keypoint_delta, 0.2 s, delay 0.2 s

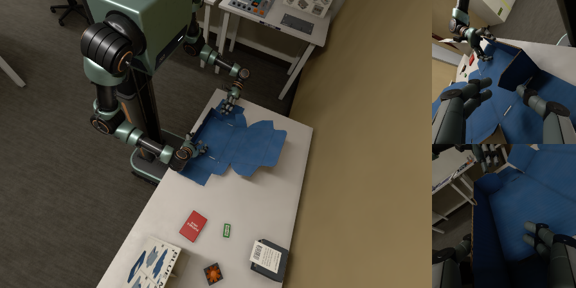R 38 914 534, 37 54 76, 69 39 -61, 66, tips 0 -43 145, 12 41 146, -12 39 146. L 168 886 719, -42 49 -77, -24 75 61, 41, tips 0 30 146, 12 -28 146, -12 -28 146. Base. Camera 1753, 12 86 49, 99 -14 0

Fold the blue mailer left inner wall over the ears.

R501511499489493508504508494t500504500i500500500m500532498 L474449558562561557501584548t500499499i500500500m500500500 B500500500
